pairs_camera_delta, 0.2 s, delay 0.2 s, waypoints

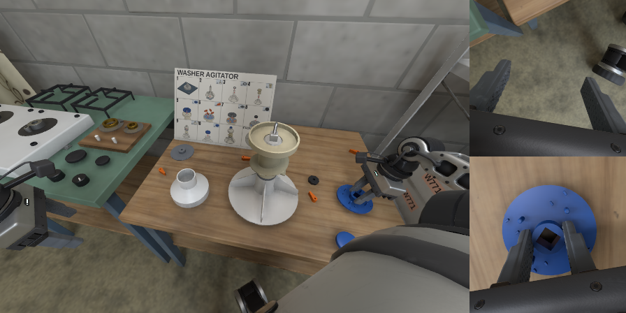R 392 123 555, -21 67 72, 13 -71 70, 33. L -365 156 385, 20 56 80, 65 54 -54, 78. Base. Camera 515, 0 -71 -71

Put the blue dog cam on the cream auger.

R: position x=-31 y=-69 z=-66 rotation rx=-0.3 ry=-3.6 rz=-3.6 grip=-10 | L: position x=+0 y=+0 z=+0 | base forward=+0 left=+0 turn_left=+0.0
